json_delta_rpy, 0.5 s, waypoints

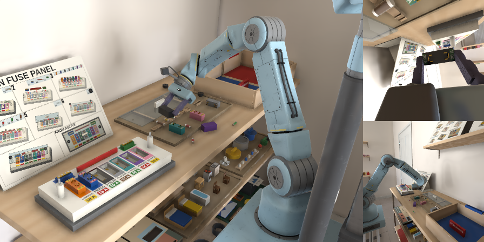R 553 -38 116, 17 76 -63, -98 22 0, 55. Base. Camera -158 892 677, 50 -73 -47, -81 -59 5

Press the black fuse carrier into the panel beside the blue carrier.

{"arm": {"position": {"x": -5.2, "y": 63.2, "z": 49.5}, "rotation": {"roll": -14.8, "pitch": 3.5, "yaw": 1.3}, "grip": 0.63}, "base": {"forward": 0.0, "left": 0.1, "turn_left": 0.0}}
